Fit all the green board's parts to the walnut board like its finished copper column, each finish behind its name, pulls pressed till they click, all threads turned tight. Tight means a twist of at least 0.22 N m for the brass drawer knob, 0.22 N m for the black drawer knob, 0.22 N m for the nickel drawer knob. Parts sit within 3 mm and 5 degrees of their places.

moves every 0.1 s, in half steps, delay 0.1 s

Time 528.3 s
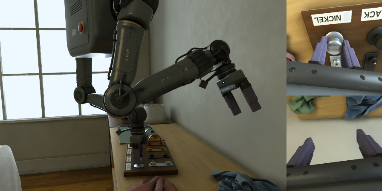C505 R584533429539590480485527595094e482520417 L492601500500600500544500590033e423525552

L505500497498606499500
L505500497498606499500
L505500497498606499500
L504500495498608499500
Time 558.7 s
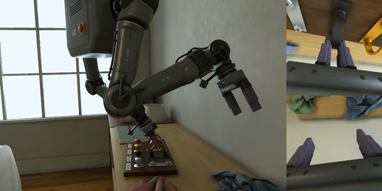C505 R584533429539590480485527595094e483520417 L519592526550586499497503600018e428515584

L498512499
hold
hold
L500508500499500502512
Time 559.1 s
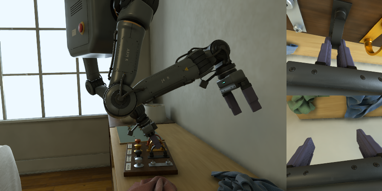C505 R584533429539590480485527595094e483520417 L519593526550586499497502600018e428515584

L500504500
hold
hold
hold
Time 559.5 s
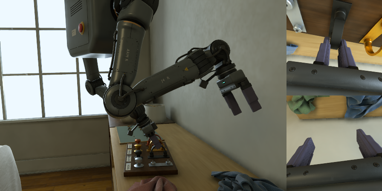C505 R584533428539590480485527595094e483520417 L519593526550587499497503600030e428515584

hold
hold
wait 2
L500482500
L500460503e497490516
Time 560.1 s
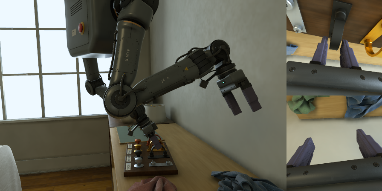C505 R584533428539590480485527595094e483520417 L519593526550587499497503600030e428515584

L499438514e490484525
L498428534500500500504
L495452569499498504500
L493484603499496507500
